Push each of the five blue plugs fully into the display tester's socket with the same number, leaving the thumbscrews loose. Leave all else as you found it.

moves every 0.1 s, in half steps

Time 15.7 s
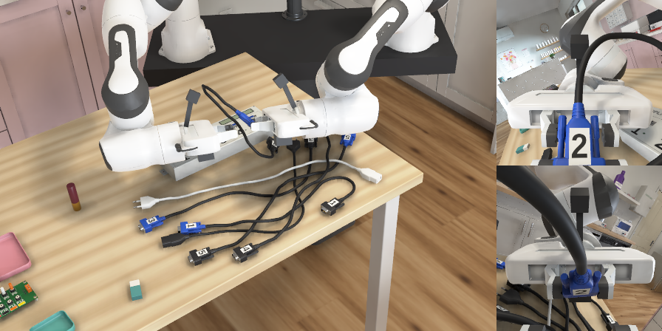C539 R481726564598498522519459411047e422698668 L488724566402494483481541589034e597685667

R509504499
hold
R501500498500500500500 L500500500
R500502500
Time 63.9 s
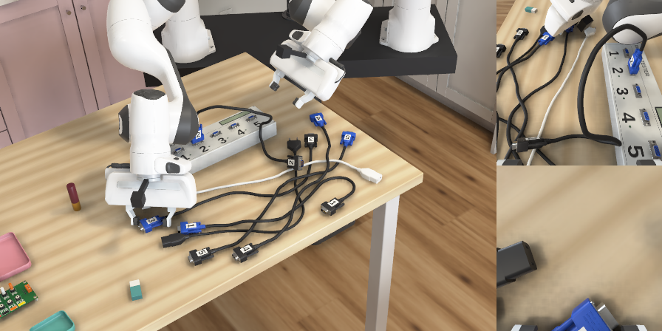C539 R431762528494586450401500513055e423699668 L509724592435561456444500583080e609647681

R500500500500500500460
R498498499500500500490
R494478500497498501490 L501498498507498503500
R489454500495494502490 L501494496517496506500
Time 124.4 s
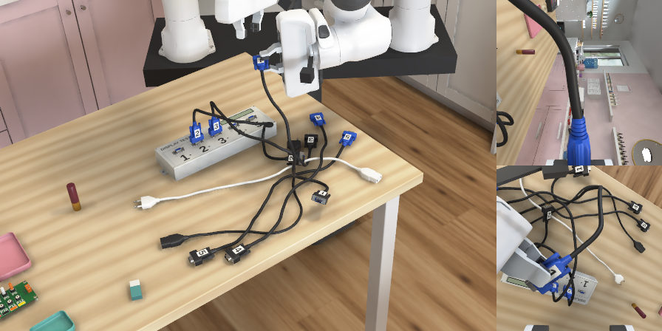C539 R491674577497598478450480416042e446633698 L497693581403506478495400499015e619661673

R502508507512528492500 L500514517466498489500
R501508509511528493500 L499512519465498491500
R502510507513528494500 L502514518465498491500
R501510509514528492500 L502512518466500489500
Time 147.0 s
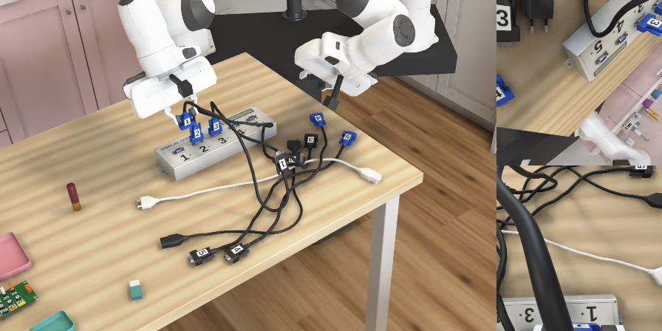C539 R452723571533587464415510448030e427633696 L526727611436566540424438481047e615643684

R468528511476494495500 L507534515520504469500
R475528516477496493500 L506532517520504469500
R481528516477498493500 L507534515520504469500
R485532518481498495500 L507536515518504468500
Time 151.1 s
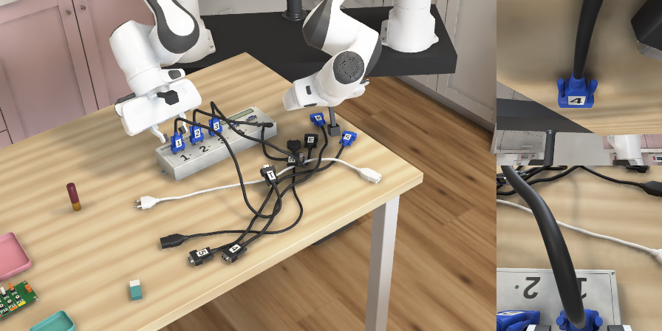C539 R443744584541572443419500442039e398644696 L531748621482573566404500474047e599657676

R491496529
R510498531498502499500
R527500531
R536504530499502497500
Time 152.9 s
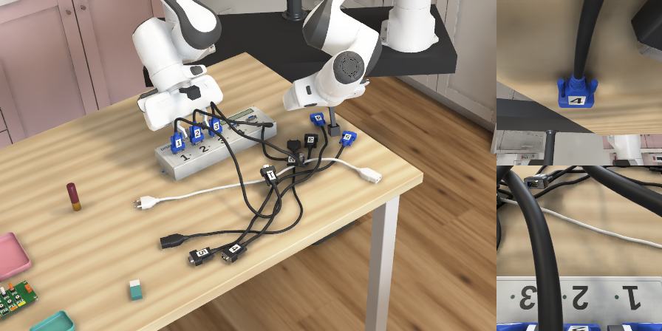C539 R455745590540571442418500443039e398648693 L531748621482573566404500474047e600657676

hold
hold
hold
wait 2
R502508501507500503500
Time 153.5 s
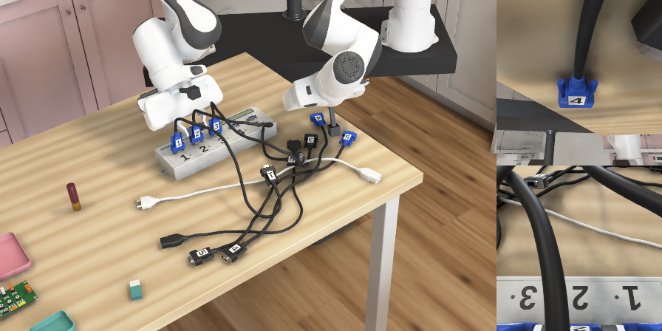C539 R455745590540571442418500443030e398648693 L531748621482573566404500474047e599657676

R503510499513500505500
R502512501515500506500e571462499
R501514503512500502500e560472499
R500518506508502501500e531490497
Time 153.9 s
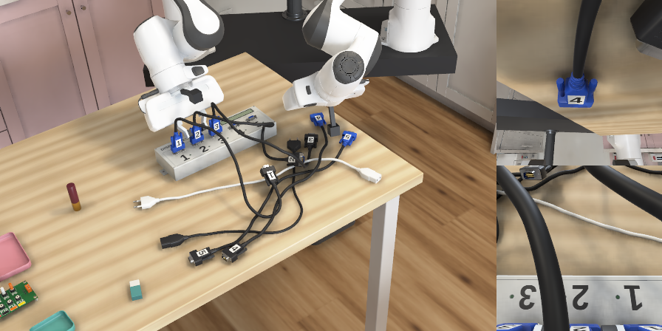C539 R455745589538577448418502443030e412640693 L531748621482573566404500474047e599657676

R499522508507502498500e506502496
R498524510
R499522508503500497500
R501510503501500498500
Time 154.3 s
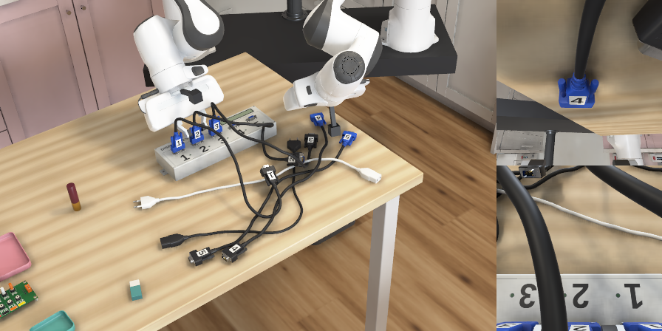C539 R455745589538577448418502443030e412640693 L531748621482573565404500474047e600657676

R501500498498500499500
R501498496
hold
hold
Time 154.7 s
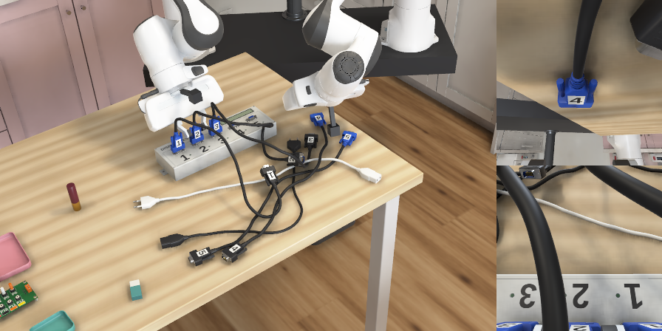C539 R455745589538577448418502443030e411640693 L531748621482573566404500474047e599657676

hold
L501512498498502499500
L503526497498504499500
L503538497498506499500
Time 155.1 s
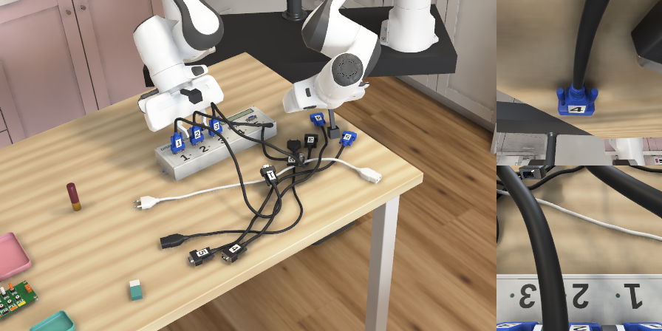C539 R455745589538576448418502443030e411640693 L531750620483574565403500475047e599658675

L505542493496508499500
L504540495
L503536497498502499500
L501528498
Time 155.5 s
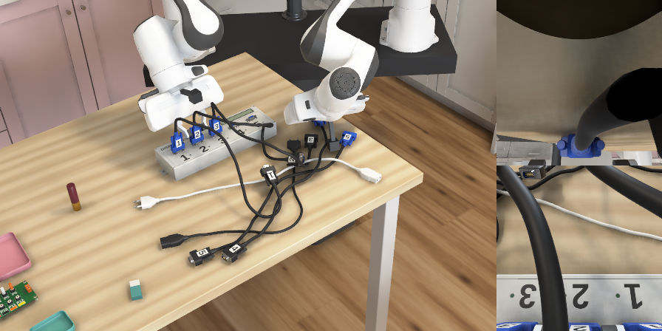C539 R455745589538577448418502443030e411640693 L532759619486575564402500479047e597663673

L497518501
hold
L500502500
R501498498497500501510 L500500500500500500460
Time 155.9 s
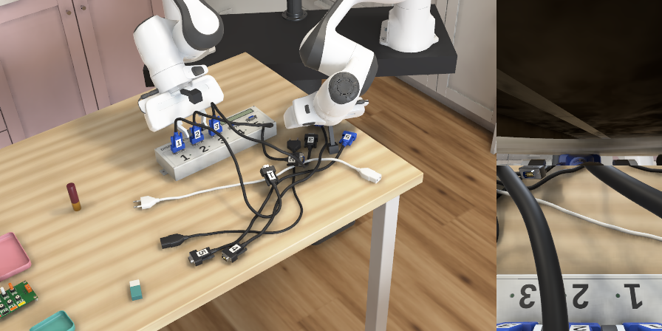C539 R455745589538576448418502443030e411640693 L532762619486575564402500479047e597664673

R501498498497500501509 L500500500500500500460
R501498498500500500500 L500500500500500500460
L500500500500500500463
hold
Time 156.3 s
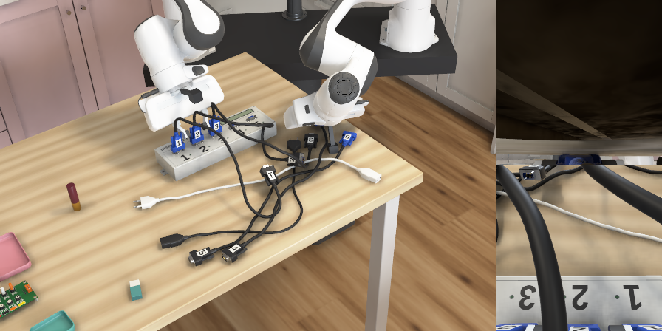C539 R455745589538577448418502443040e412640693 L532762619486575564402500479030e597664673

hold
R497498501 L499496502
R491492514 L497482503
R479486528 L494462504499500497500
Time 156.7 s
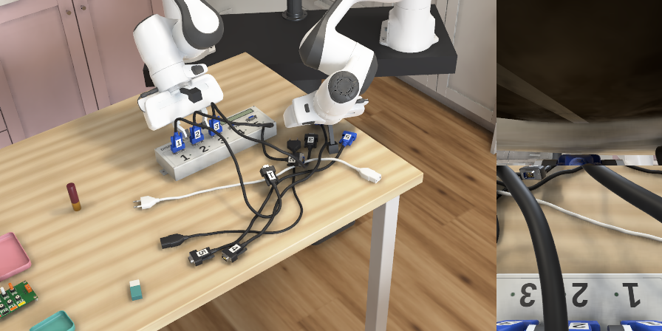C539 R455744590538576448418502443039e411639695 L531760619486575565402500479030e597663673

R462474537500498500500 L488446504492500493500
R446462535501494503500 L483440504483498487500
R431452525504486506500 L480446503476498485500
R424446510507476509500 L480454497470496482500
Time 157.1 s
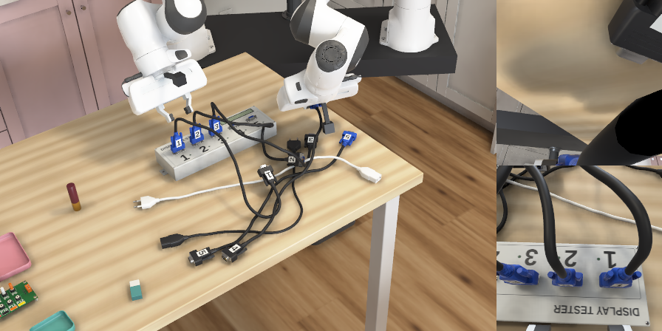C539 R444737597538578450421500439039e410630706 L528748620492583555403506477030e595653679

R425450495508470512500 L474462495469496480500
R432456487508468512500 L469462491467496479500
R439462481509466510500 L466466489467496481500
R440464477507466509500 L464468488467496481500
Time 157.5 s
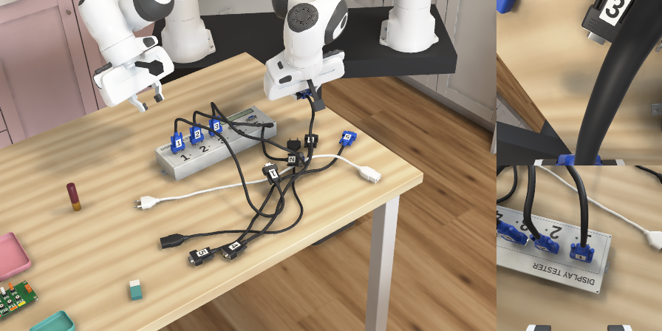C539 R428727595542584466438499421039e413625712 L522740618504594534405514471030e589645687

R438468470506466507500 L459470489466496483500
R437470463506468507500 L457474488466496483500
R438474462507474505500 L457476488466496483500
R446476462505480504500 L456478488465496485500
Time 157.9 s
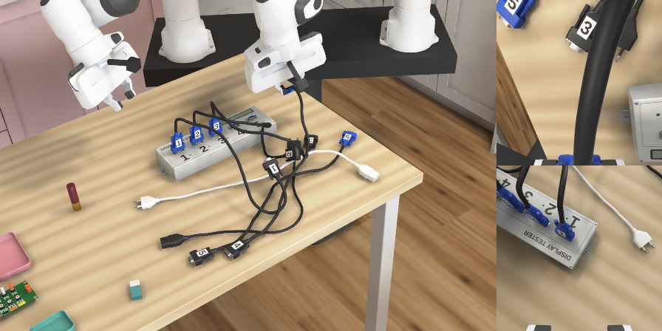C539 R416720589544587479458500409039e406631707 L514734616515598513408518464030e582642693

R456484470502488501500 L454482487464496487500e471504515
R472488479500496500500 L456486488464496487500
R485494488 L453490489464496487500
L451492488464496487500
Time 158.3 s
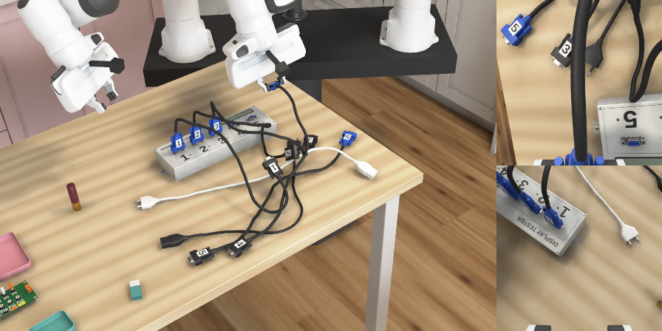C539 R407717583545588485465502406039e403635703 L502730613526595486413517454030e575644696

L452494486462496488500
L453500484462496488500
L448500485464496488500
L449504483463498490500
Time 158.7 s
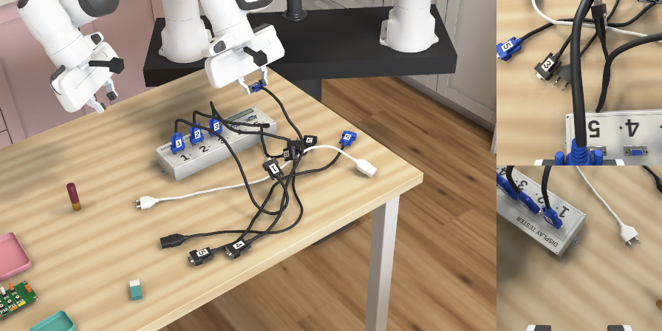C539 R407717583545588484465501406039e403635703 L492729610535586462416511447029e565650699

L449508483461498490500
L449516483463498490500
L450532485471500493500
L460544487479502494500
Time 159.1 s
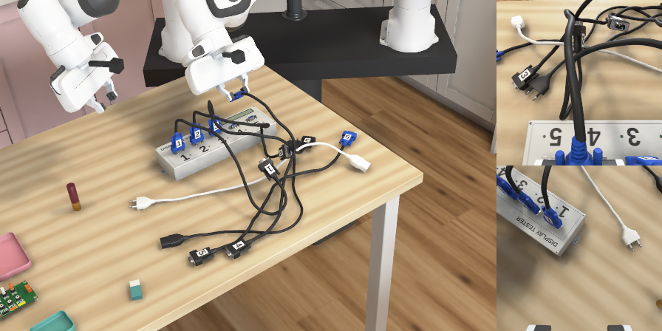C539 R407717583545588484465501406039e403635703 L481733606541572444418502443029e555662701

L472546494488502498500
L485538499
L496520499498502499500
hold
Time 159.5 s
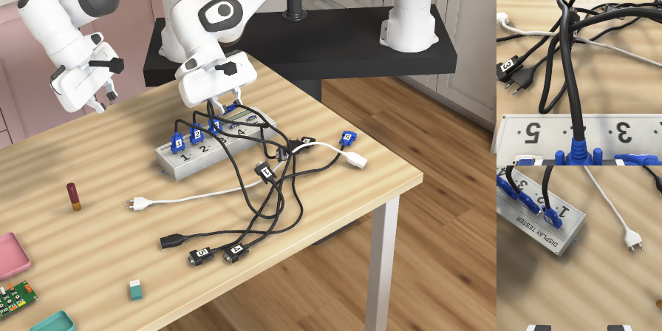C539 R407717583545588484465501406039e403635703 L477740605541568440417500444029e551670701

hold
R500500500
L502498501
L512490507
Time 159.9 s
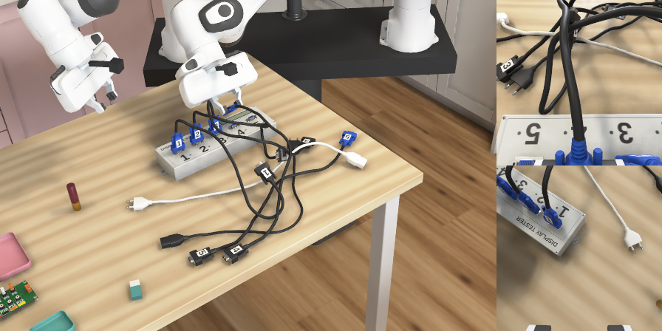C539 R407717583545588484465501406039e403635703 L477740606541568440417500444029e551670701

L525478512504502501500
L537470514511506504500
L549468518519508507500
L561474525526512510500
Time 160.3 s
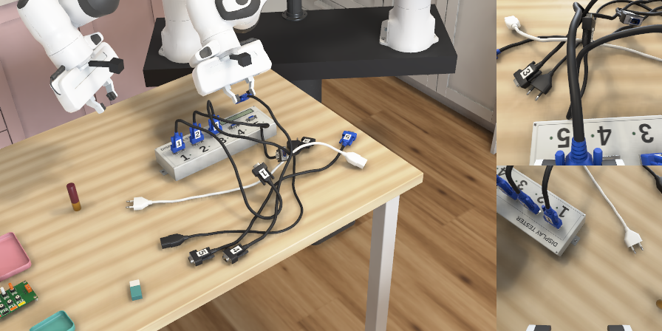C539 R407717583545588484465501406039e403635703 L487734610535575444414502449029e559655702

L572484531531516514500
L579500534533516515500
L580512537531516514500
L580526537530518516500
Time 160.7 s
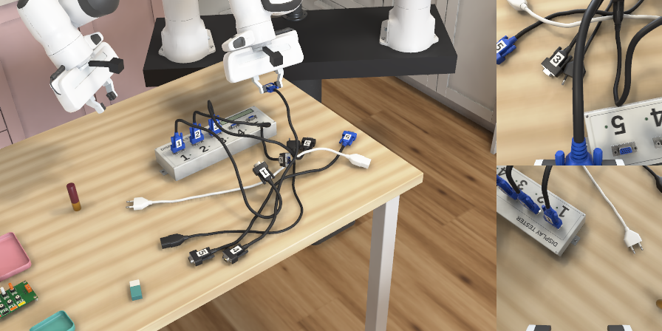C539 R407717583545588484465501406039e403635703 L502734616521588457408503460029e575637704

L582538533532518516500
L577548529530518516500
L569556528528518517500
L556564527525516518500
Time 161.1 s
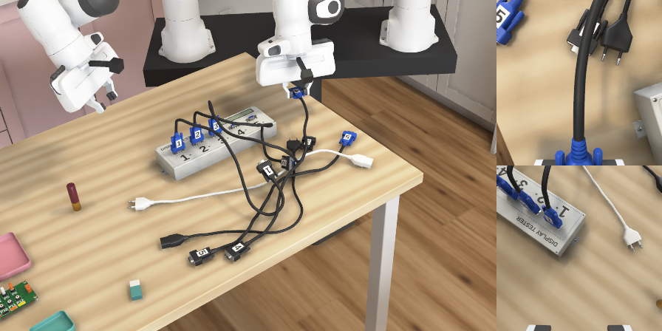C539 R407717583545588484465501406039e403635703 L518744623505597475403498474029e588631703

L543570523522514515500
L526566521514508509500e518520464
L513558516505502504500
L507542511
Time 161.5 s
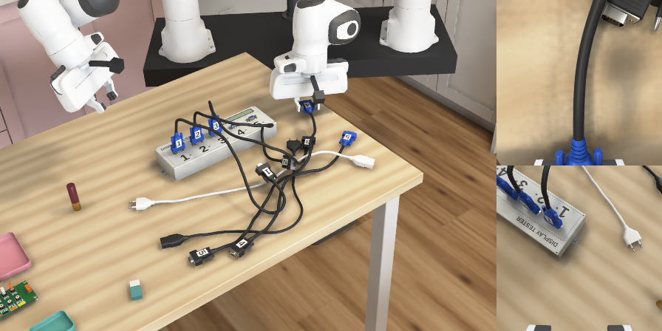C539 R408717583545588484465501406039e403635703 L525758628496599485402493480029e591635696

L503528508500500500518
L503514503500500500500
hold
hold
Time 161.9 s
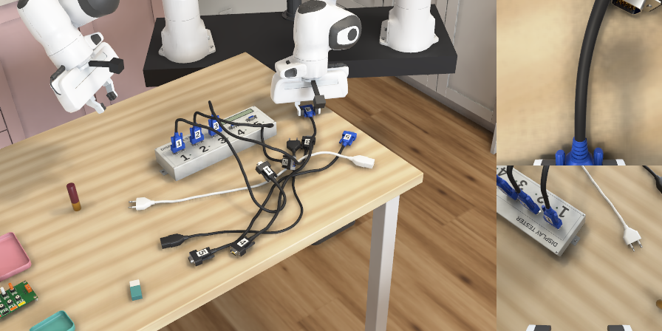C539 R407717583545588484465501406039e403635703 L525762629495599485402493481041e590636695

hold
hold
L501498498
L501494496508500501500
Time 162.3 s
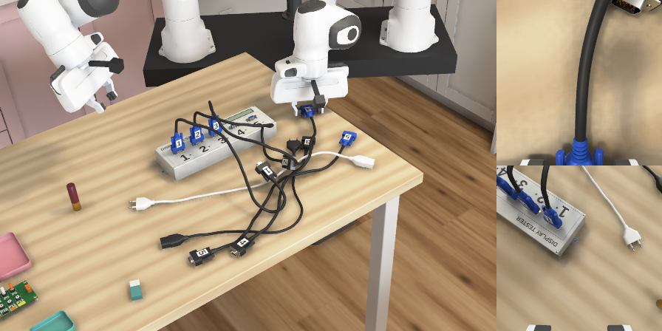C539 R407717583545588484465501406039e403635703 L525762629496599485402493480047e590636695

L501488496517500500500
L502484494525500501500
L500480496531500503500
L502482494535498503500
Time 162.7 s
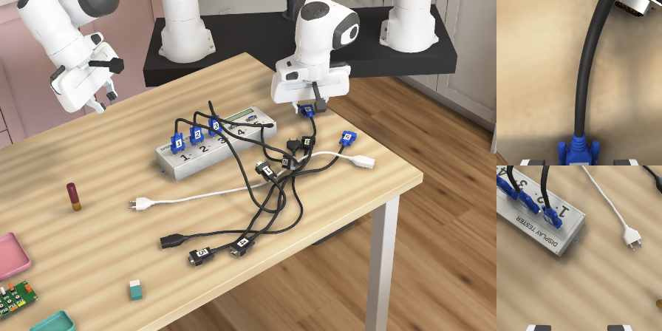C539 R407717583545588484465501406039e403635703 L526758628494600506402496479047e595638692

L501484496537498503500
L501488498537500503500
L500490500535500503500
L500494500527500502500
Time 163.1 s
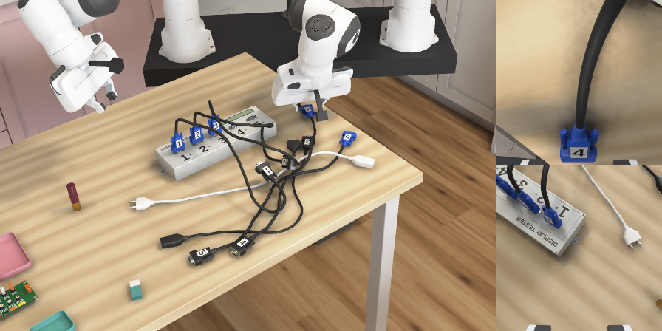C539 R407717583544588484465501406039e403635703 L526756627492594532402500478047e598643686

L500498500518500503500
hold
hold
hold
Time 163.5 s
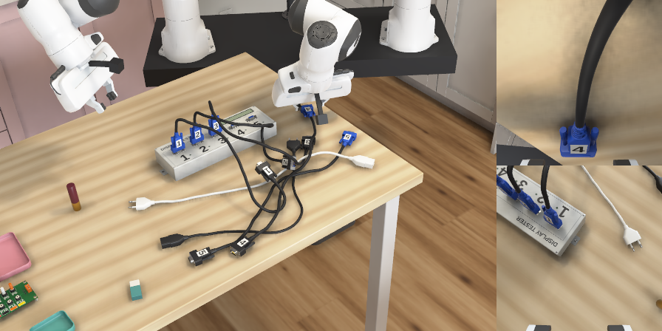C539 R407717583545588484465501406039e403635703 L526756628492592538402500479047e599645684

L502512501503502499500
L502522501504504500500
L501526503
L500520500500502500500
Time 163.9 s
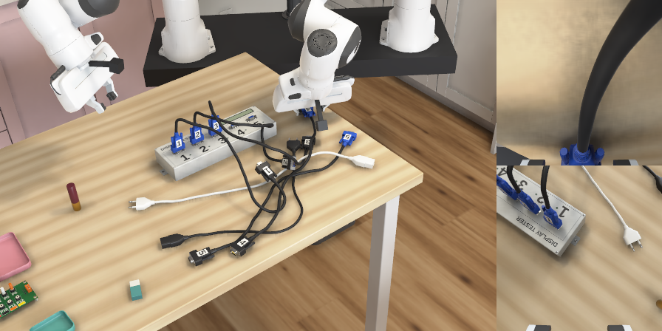C539 R407717583545588484465501406039e403635703 L526760628493591540402500481047e599648682

L497516501500502500500
L498512499
L500508500
hold
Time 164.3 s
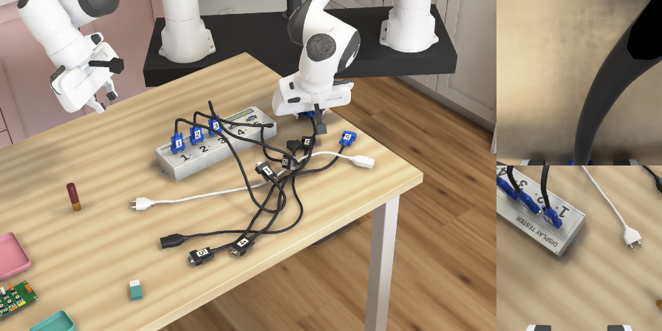C539 R407717583545588484465501406039e403635703 L526762628493591540402500481047e598650681

hold
L502500501500500500460
L500500500500500500460
L500500500500500500460
hold
L500500500500500500465
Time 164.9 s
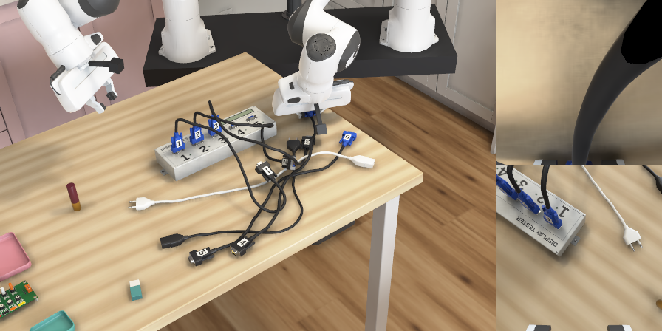C539 R407717583545588484465501406039e403635703 L526762628493591540402500481030e598650681

hold
L500496500
L499480497498500499500
L498464493496500500500
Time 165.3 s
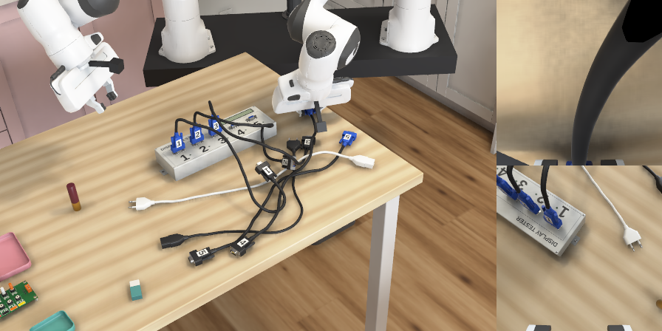C539 R407717583545588484465501406039e403635703 L526759627493592539402500481030e598649682

L497456490485496501500
L498456489475494499500
L496458488468492499500
L492464486466490500500
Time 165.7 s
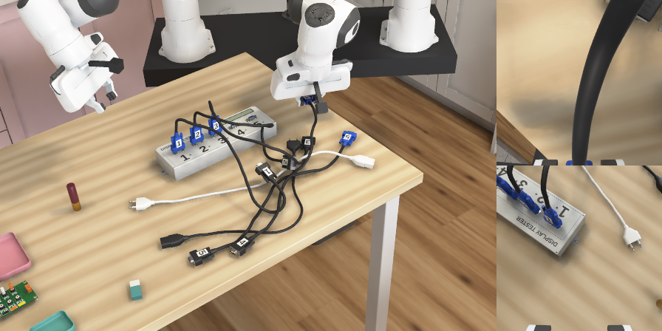C539 R407717583545588484465501406039e403635703 L525750625491598520403496476030e598640689

L493466485464488499500
L491466484464488499500
L487466482465488497500
L486468480465486497500
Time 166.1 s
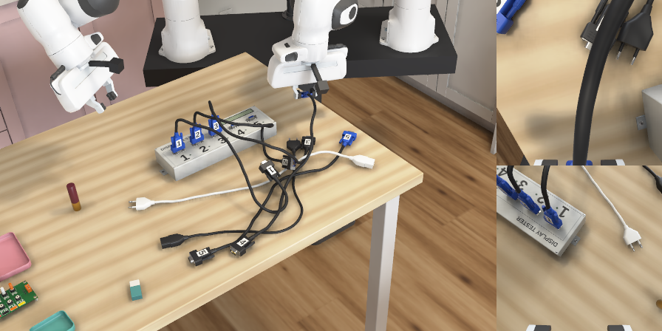C539 R407717583545588484465501406039e403635703 L523744621492600495405491469030e596632698

L481466478465484497500
L479466477465484495500
L477468476466484494500
L475470476466482494500
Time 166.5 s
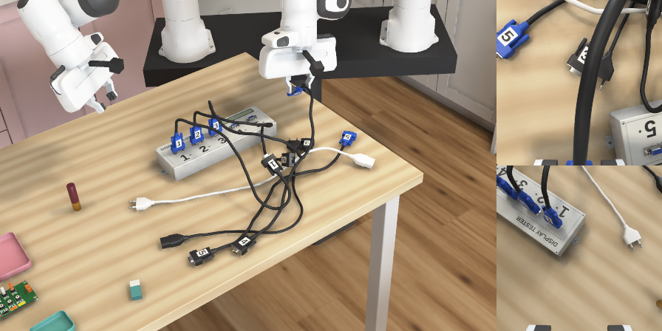C539 R407717583545588484465501406039e403635703 L518736616497595469410484460030e590630704

L473472475467482492500
L469472473467482490500
L467474475466480489500
L465480478468482488500e449516515
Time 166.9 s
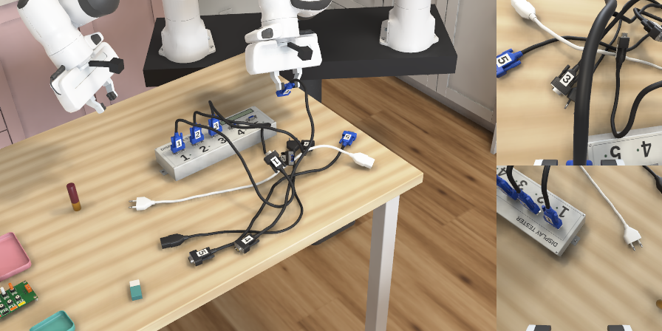C539 R407717583545588484465501406039e403635703 L511730610510583446416478451030e583631706

L470486484475486488500e430518533
L475490486481488488500e420522549
L476486489481490488500e423526552
L472486489479490488500e423534552
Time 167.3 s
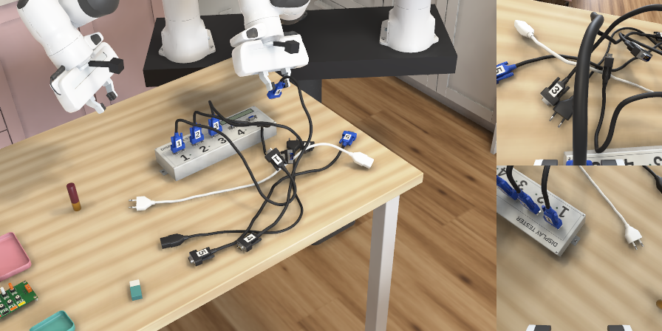C539 R407717583545588484465501406039e403635703 L506727607521574436419477447030e567636715

L462488488474488484500e410556556
L449488489470486478500e402576557
L441490493469488473500e411590550
L439494496473492470500e427594530
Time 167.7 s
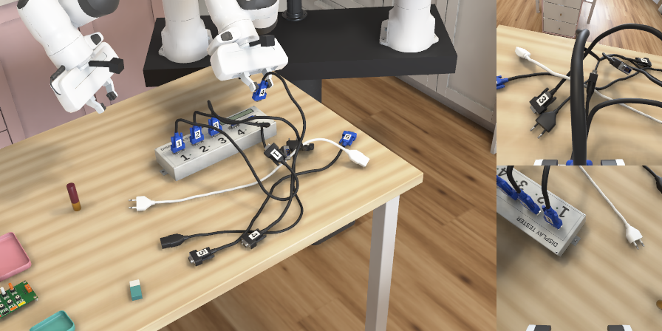C539 R407717583545588484465501406039e403635703 L495725605538557427421480443030e549650725

L434506499484496468500
L433520502495500468500
L441534503506502472500
L452540501510504480500
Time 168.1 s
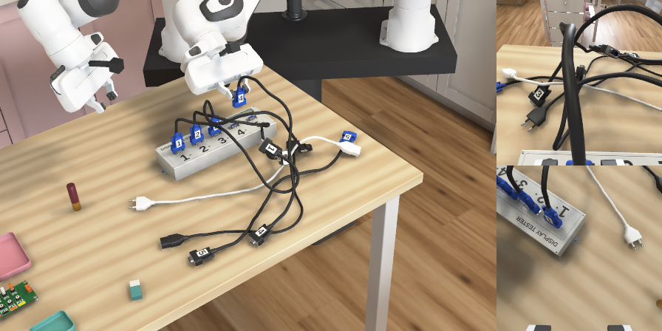C539 R407717583545588484465501406039e403635703 L481730605549547427418497443030e540669722

L468538499506502489500
L481530499
L492514499
hold
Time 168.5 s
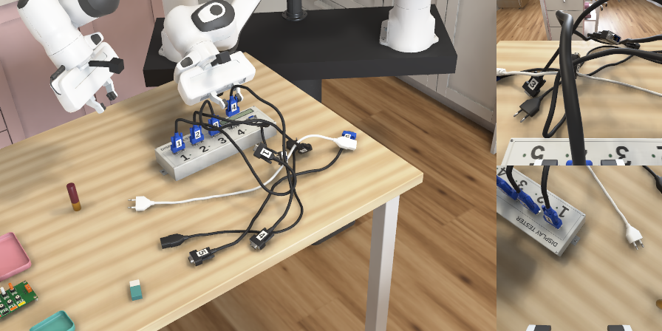C539 R407717583545588484465501406039e403635703 L478735605550547428418500443030e539678718

L500500500
hold
hold
hold
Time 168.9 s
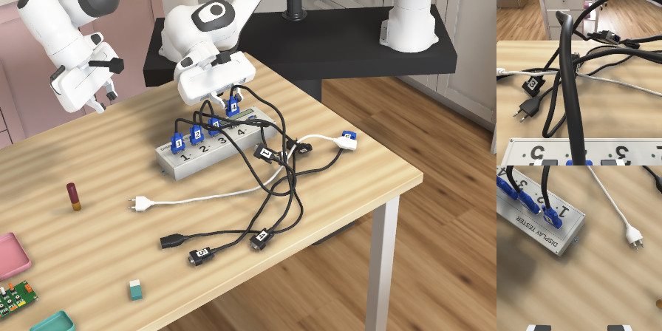C539 R407717583545588484465501406039e403635703 L478735605550547428418500443030e539678718

L497512501499502497500
L497524501497502497500
L500530500
L500524500498500499500
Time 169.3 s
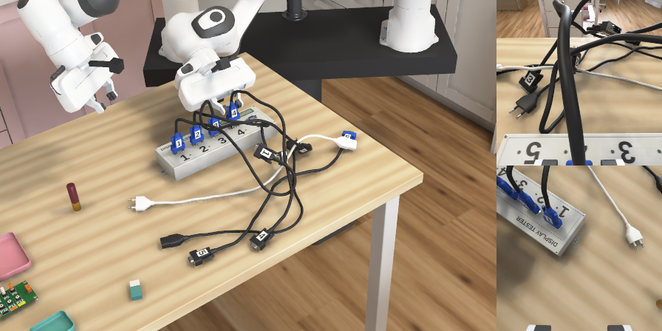C539 R407717583545588484465501406039e403635703 L478740605550546427417501444030e539681718

L500518500
L497512501
L499512502
L501520503501500498500
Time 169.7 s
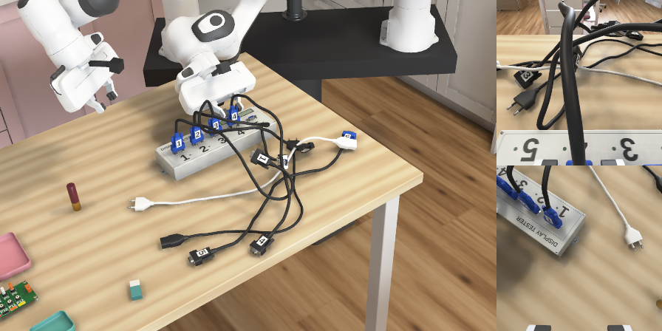C539 R407717583545588484465501406039e403635703 L477742605551545427418500443030e538683717

L502532505503500497500
L504546506
L504544506505500498500
L504532506505500498500
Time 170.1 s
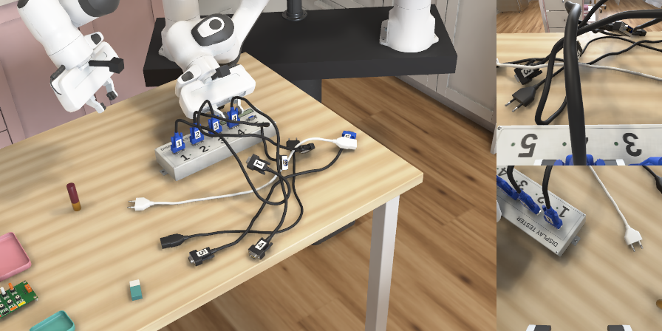C539 R407717583545588484465501406039e403635703 L477745605551544426417501444030e538685717

L504508500502500501500
L501488498499500502500
L501482496
hold
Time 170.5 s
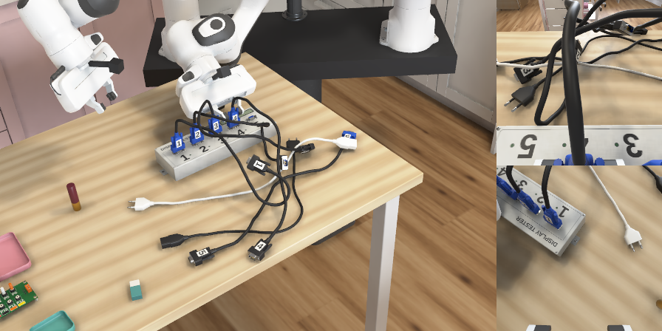C539 R407717583545588484465501406039e403635703 L478745605550546427417501444030e538684717

hold
hold
hold
hold
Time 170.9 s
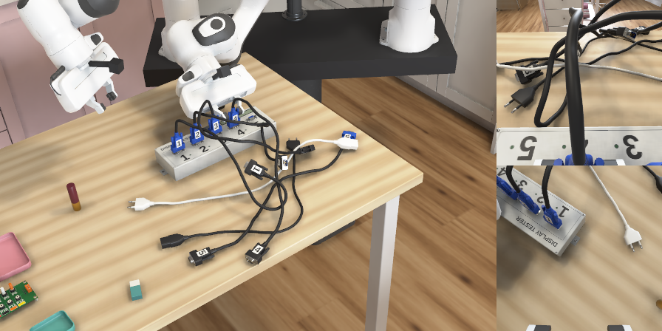C539 R407717583545588484465501406039e403635703 L478744604550545427417501444031e538684717

hold
hold
hold
hold
L499500504
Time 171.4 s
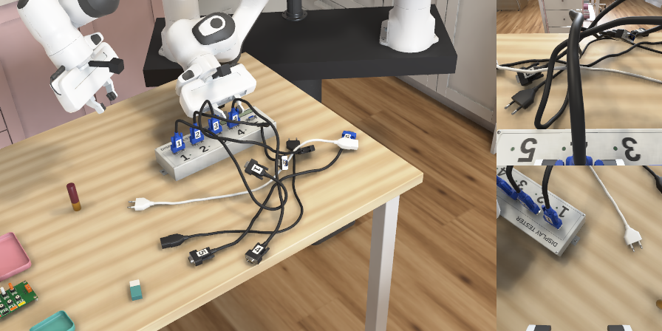C539 R407717583545588484465501406039e403635703 L478744604550545427417501444030e538683717

L499508504502500501510
L499510504
hold
hold
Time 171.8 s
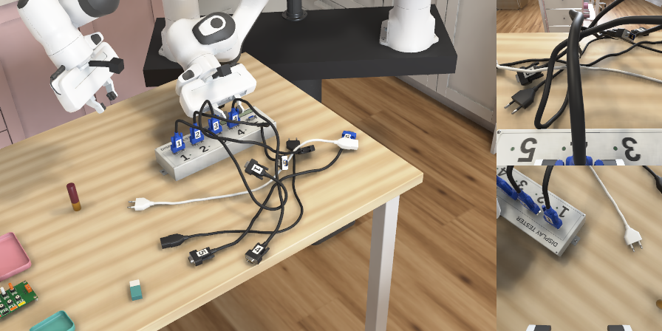C539 R407717583545588484465501406039e403635703 L478744604550546427417501444031e539683717

hold
L501510503501500498500
L504508501503500499500
L503504499512500507500
